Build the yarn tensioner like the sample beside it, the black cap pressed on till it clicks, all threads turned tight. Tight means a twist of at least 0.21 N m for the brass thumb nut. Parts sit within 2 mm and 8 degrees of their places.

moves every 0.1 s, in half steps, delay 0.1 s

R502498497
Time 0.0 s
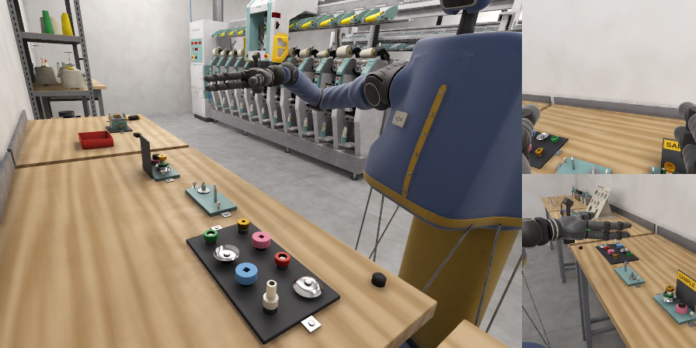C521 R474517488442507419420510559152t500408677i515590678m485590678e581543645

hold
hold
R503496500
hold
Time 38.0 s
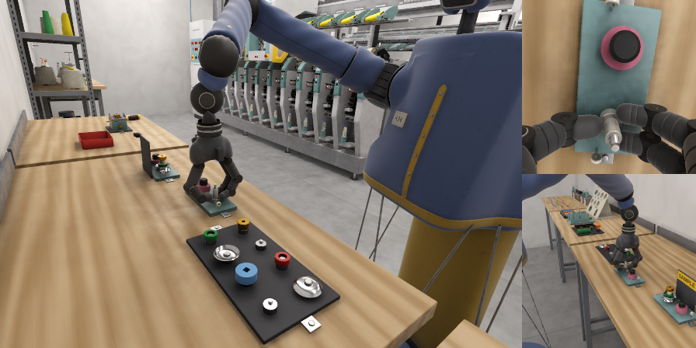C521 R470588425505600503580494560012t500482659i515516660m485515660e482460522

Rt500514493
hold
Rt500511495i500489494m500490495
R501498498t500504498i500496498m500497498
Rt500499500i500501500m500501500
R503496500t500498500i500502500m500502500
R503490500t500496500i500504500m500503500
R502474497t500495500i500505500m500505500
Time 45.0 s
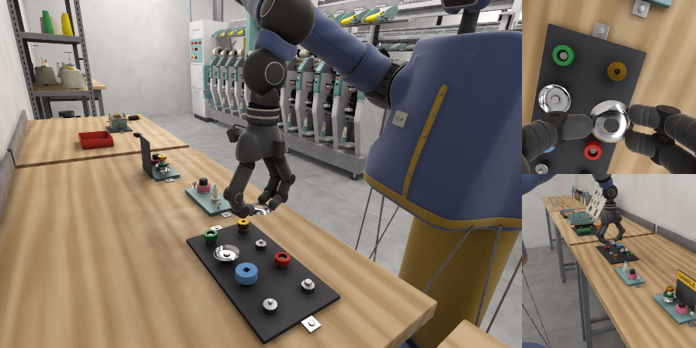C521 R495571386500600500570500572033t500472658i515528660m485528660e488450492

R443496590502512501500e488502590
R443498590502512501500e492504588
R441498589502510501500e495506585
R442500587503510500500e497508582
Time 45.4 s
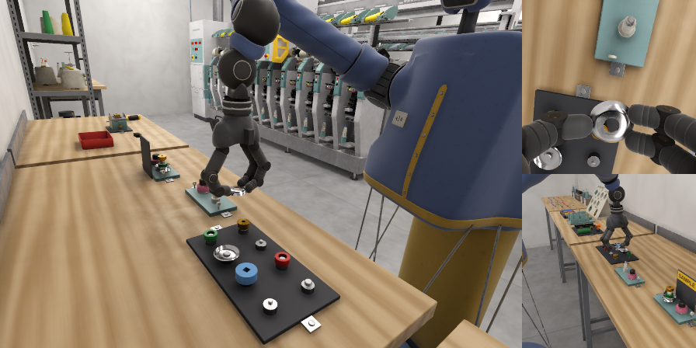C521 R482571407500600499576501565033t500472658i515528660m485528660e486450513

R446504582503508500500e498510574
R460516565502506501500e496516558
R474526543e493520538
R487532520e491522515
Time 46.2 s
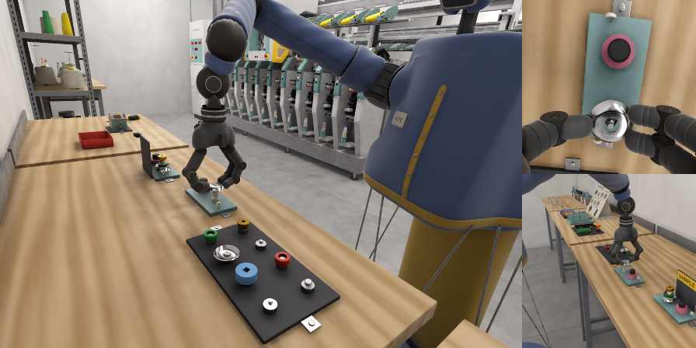C521 R470580425500600500579500561033t500472658i515528660m485528660e485455526

hold
hold
hold
R502498497
R504496495
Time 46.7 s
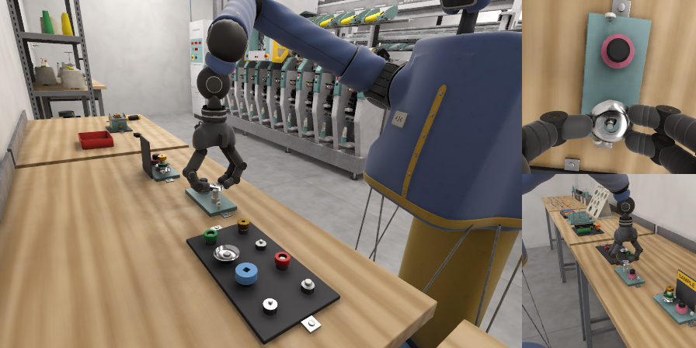C521 R470580425500600500579500561033t500472658i515528660m485528660e485455526

hold
hold
hold
R501500498
R501506498498502499500
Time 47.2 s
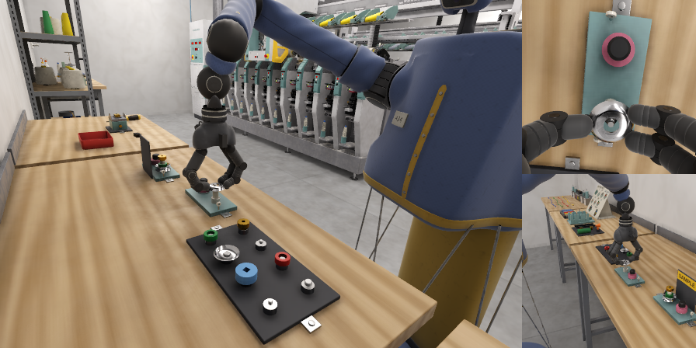C521 R470580425500600500579500561033t500472658i515528660m485528660e485455525

R500508500
R499508502
R501508498
R502508497
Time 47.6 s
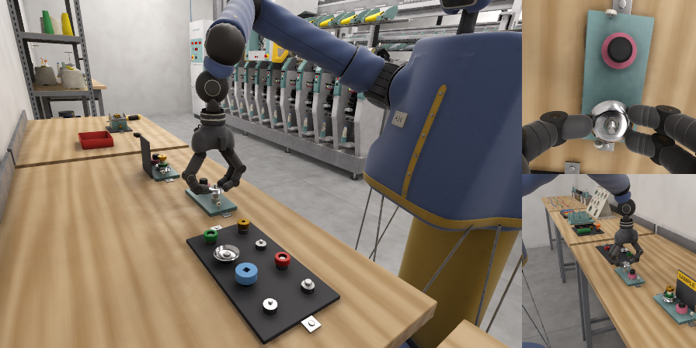C521 R469583425500600500580500560033t500472658i515528660m485528660e484457526

R501508498
R503508500
R503510500
R503510500
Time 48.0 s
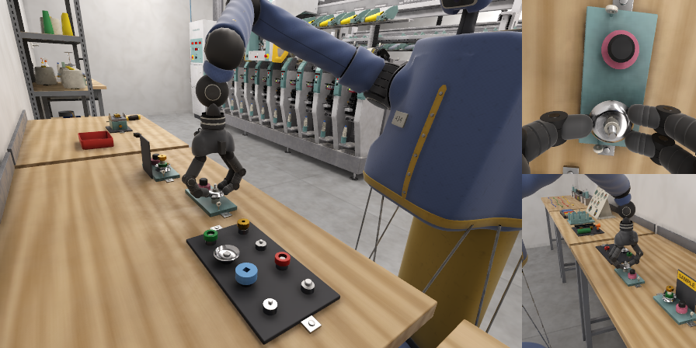C521 R469585425500600500580500560033t500472658i515528660m485528660e483459526

R504508498
R504508498
R501510498
R501508498
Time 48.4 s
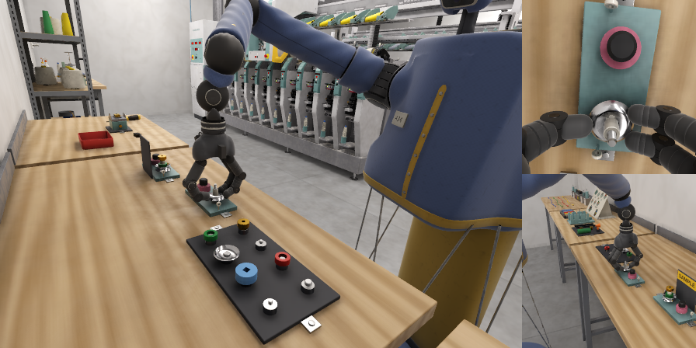C521 R470588425500600500580500560033t500472658i515528660m485528660e482461525

R501506498
R503504500
hold
hold
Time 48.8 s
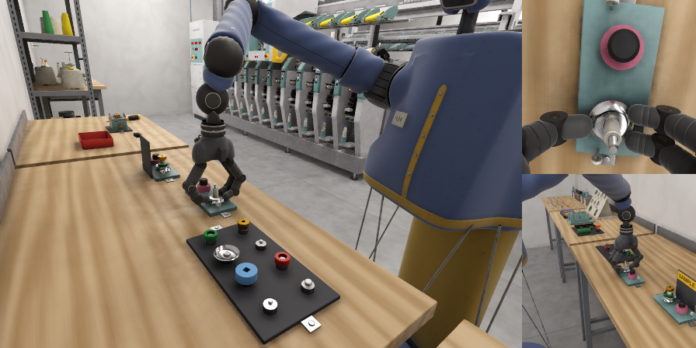C521 R470589425500600500580500560033t500472658i515528660m485528660e482461525

hold
Rt500501500i500499500m500499500
Rt500500501i500499500m500499500
Rt500498500i500502500m500502500
Rt500497500i500503500m500503500
Rt500496500i500505500m500505500
Rt500493501i500507502m500507502
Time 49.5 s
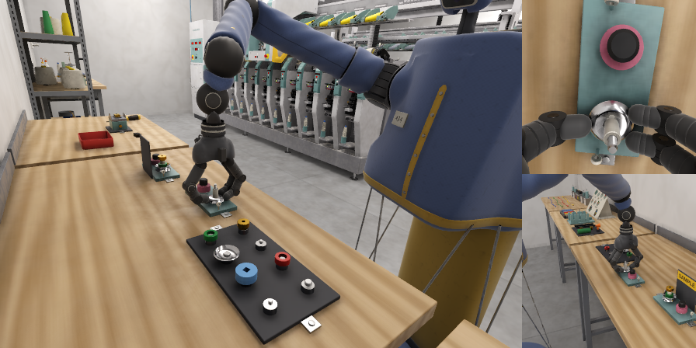C521 R470589425500600500580500560038t500470658i515530660m485530660e482462525

Rt500494502i500505502m500505502
hold
hold
hold
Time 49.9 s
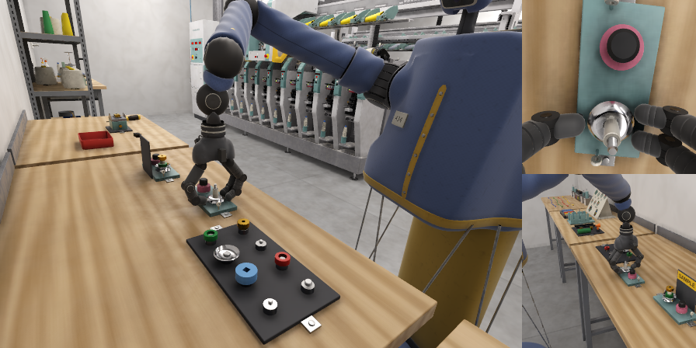C521 R470589425500600500580500560049t500463660i515535662m485535662e482462525

R501488498e503492500
R501470498
R504452498
R504444498
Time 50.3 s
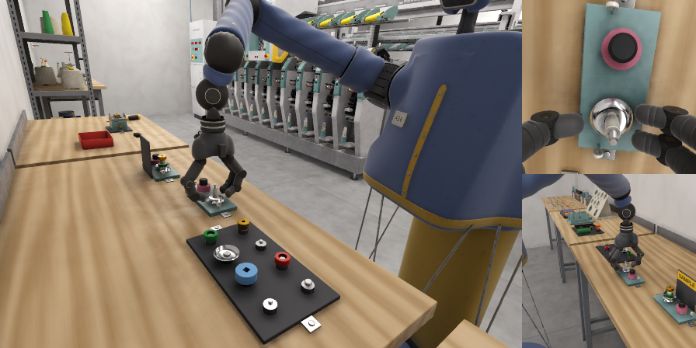C521 R470583425500600500580500560050t500463660i515535662m485535662e483458526

R505440486
R509442466
R515458441e508476448
R524474414e503484421
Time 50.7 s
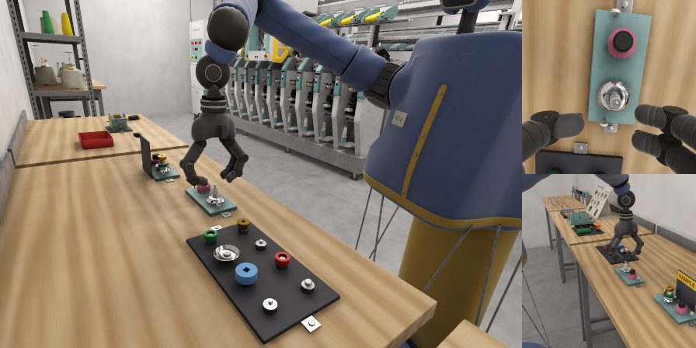C521 R471572418500600499580500560050t500463660i515535662m485535662e486451521

R527484400e500496409
R529492398e500504406
R527494400e503506406
R527496400
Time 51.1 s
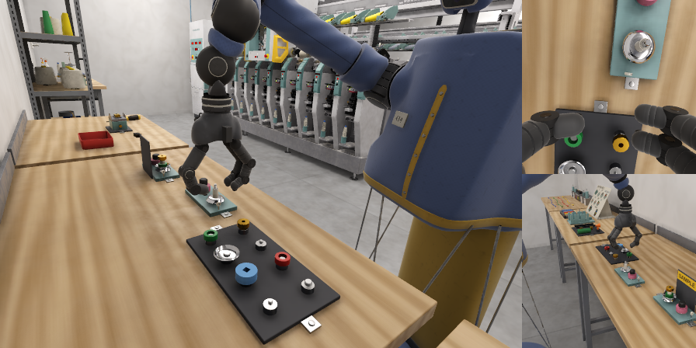C521 R476570399500600500580500560050t500463660i515535662m485535662e486450505

R529498398
R527500400
R525504403
R523508412500500503500e518512415
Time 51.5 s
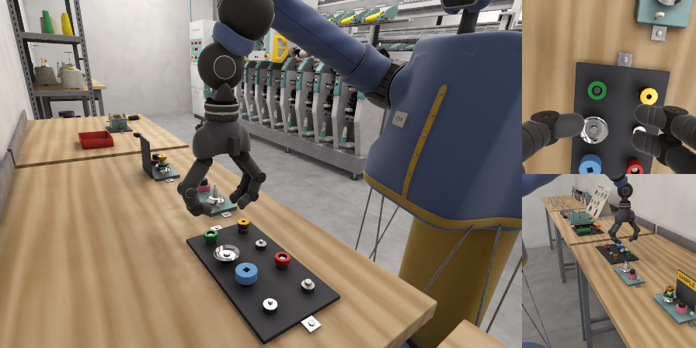C521 R482571374501600500580499560050t500463660i515535662m485535662e489453478

R519516436e513514434
R513524467e500520467
R504522488
R501510498
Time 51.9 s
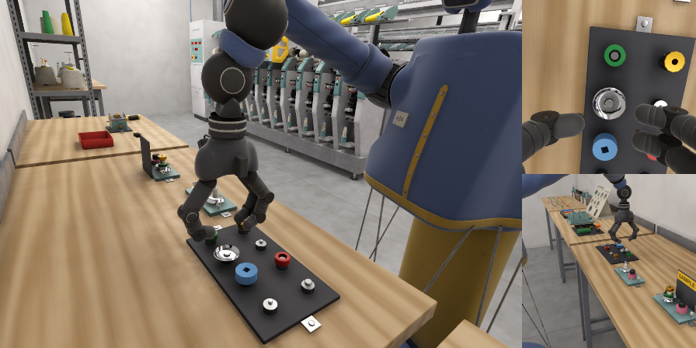C521 R484575364500600501580500560050t500463660i515535662m485535662e490456468

R502500501
hold
hold
hold
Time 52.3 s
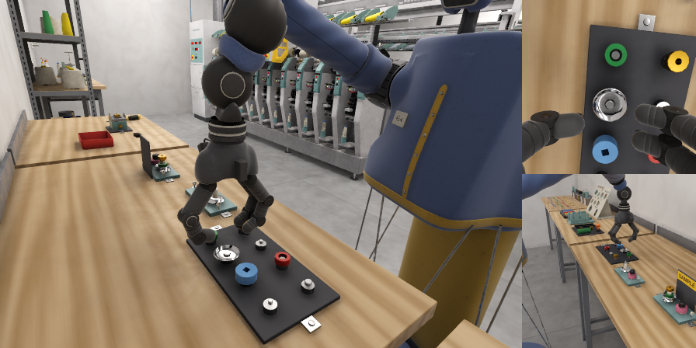C521 R484576364500600500580500560050t500463660i515535662m485535662e490456468

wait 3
R500522503
R498544503498498499500
R499546502
R500534500
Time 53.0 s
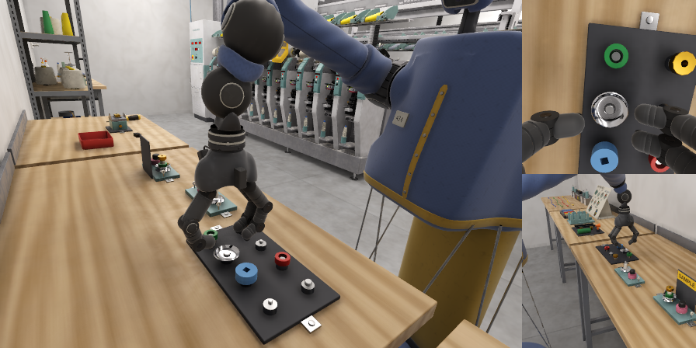C521 R483582365500600500579500561050t500463660i515535662m485535662e488461469

R503522500
R504512498
R503506500
hold
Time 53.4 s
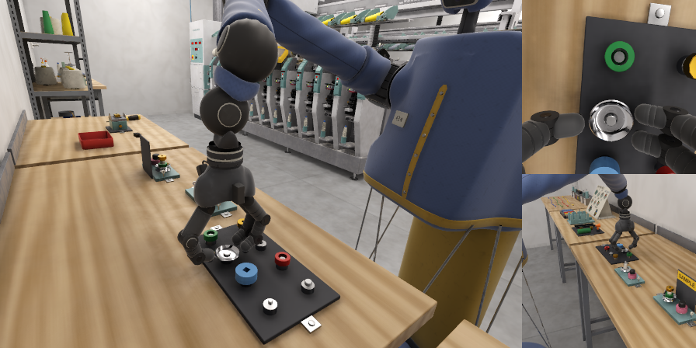C521 R483587365500600500579500561050t500463660i515535662m485535662e487463468

hold
hold
Rt500505498i500492498m500492498
Ri500490498m500490498
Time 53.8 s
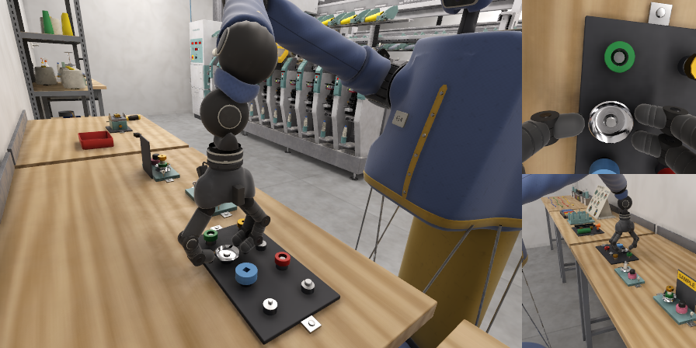C521 R483587365500600500579500561047t500464660i515534661m485534661e487463469

Ri500497499m500497499
Rt500504500i500496500m500496500
Rt500504499i500498499m500498499
Rt500508498i500494498m500494498
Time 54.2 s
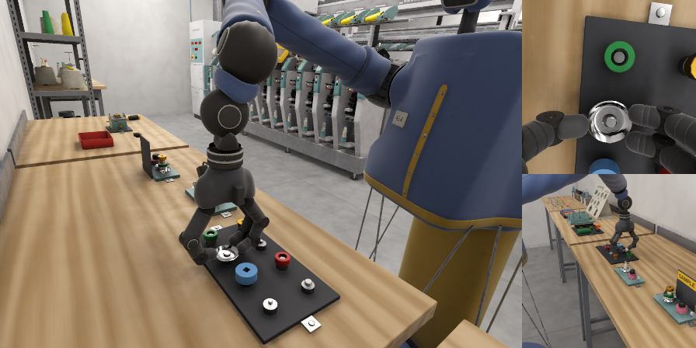C521 R483587365500600500579500561036t500469659i515528660m485528660e487463469

Rt500514494i500489495m500489495
Rt500518492i500486494m500486494
R504486498t500517491
R504468498
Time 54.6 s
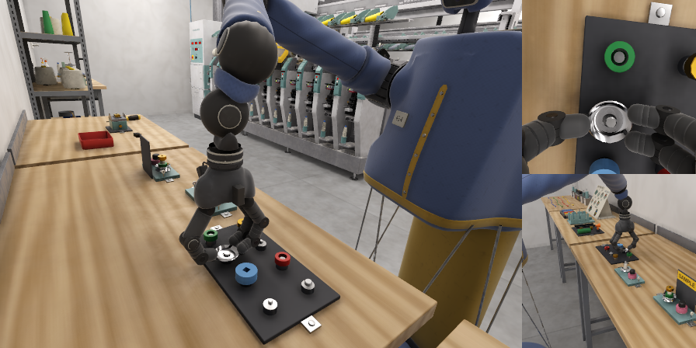C521 R483586365500600500579500561036t500470660i515528660m485528660e487463469

R501450506t500516492i500487495m500487495
R499436517t500515493i500488495m500488495e511462521
R492436542t500514493e507458543
R484452576i500489496m500489496e495468575
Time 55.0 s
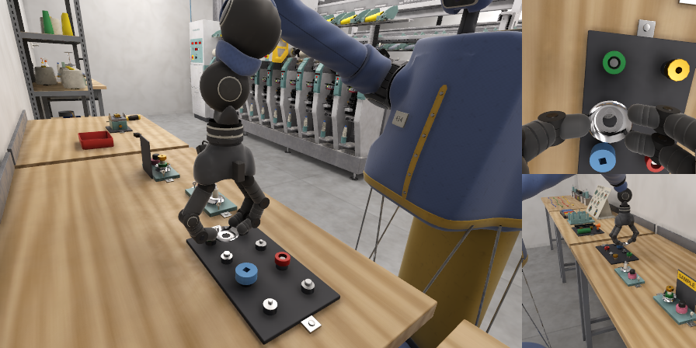C521 R482574370500600500579500561036t500470660i515528660m485528660e489454475

R477470601t500513494
R476484608i500490496m500490496
R476490608t500512494
R478494607e493492596
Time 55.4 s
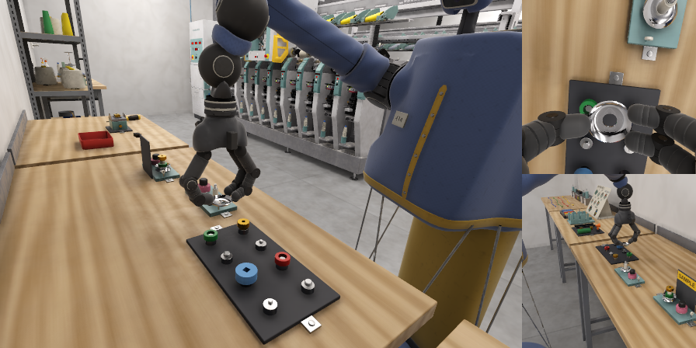C521 R477570393500600499579501561036t500470660i515528660m485528661e486451499

R478498607503502500500
R478500607
R478504600
R480512584e502508572
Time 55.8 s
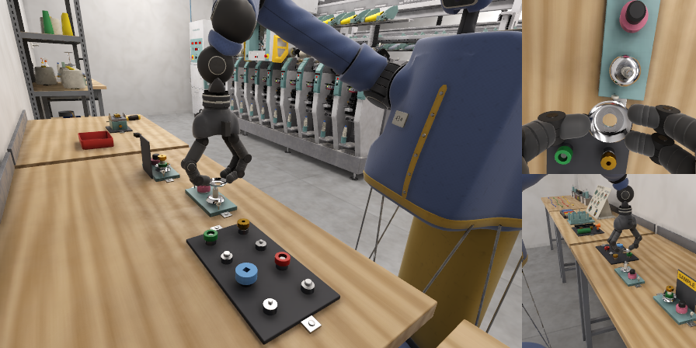C521 R472570417500600499580501560036t500470659i515528660m485528661e486451521

R489524557
R498530522
R500528503t500511494i500491496m500491496
hold
